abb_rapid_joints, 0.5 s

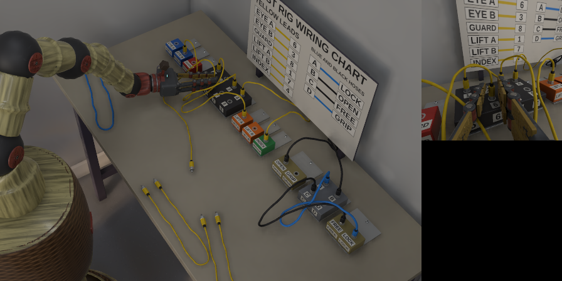R joints -56 42 79 28 60 -65 152, 630 492 70, 99 6 -12, 6 -100 2, 25. Torso joints 309. Base. Camera 378 -916 1502, 11 62 -78, 99 -17 1
MoveAbsJ [-55.7,41.6,79.2,27.6,60.1,-65.3,152.0], vmax, fine, tool0;
g_MoveTo 24.9;
Set_torso [308.9];
Set_base [0.0,0.0,0.0];

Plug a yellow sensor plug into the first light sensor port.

MoveAbsJ [-58.2,26.4,87.6,36.8,57.7,-63.9,152.9], vmax, fine, tool0;
Set_base [-0.1,0.0,0.0];
